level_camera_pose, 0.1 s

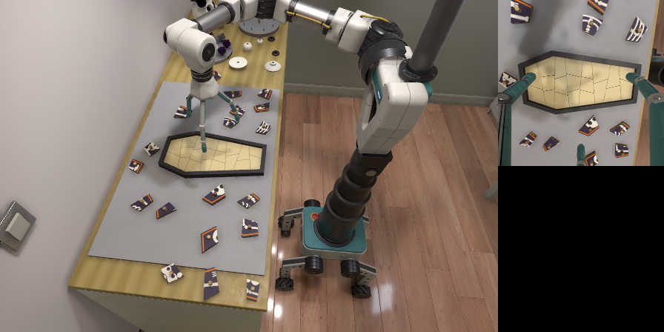R -133 747 717, 0 100 0, 80 0 -60, 175, tips 0 -96 200, 83 48 200, -83 48 200. Base. Camera 920, 0 80 60, 100 1 0
R467687429500600500580500440175t500500500i500500500m500500500 B500500500

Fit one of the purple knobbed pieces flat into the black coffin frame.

R467694429
